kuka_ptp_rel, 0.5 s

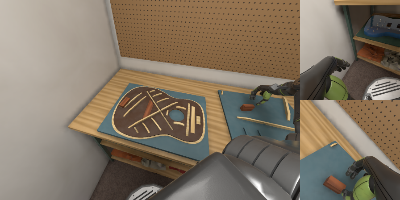R joints -32 61 70 57 69 -70 -32, 196 -810 954, 0 -1 -100, 86 -51 0, 33, tips 15 23 125, 24 70 126, 6 70 126, -10 40 66, -21 39 60. L joints -60 8 14 136 38 -47 1, 145 220 773, -8 -38 -92, -98 -13 14, 96, tips 15 12 123, 21 -106 124, 4 -106 125, -13 -107 122, -28 -104 102. Torso joints 460. Base. Head -29 46. Camera 90 -40 1432, 61 -33 -72, -48 -88 0

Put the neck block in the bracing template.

R: PTP_REL {A1 1.95, A2 -3.34, A3 -4.12, A4 1.78, A5 -1.03, A6 3.44, A7 1.37}
R: GRIP(32.8)
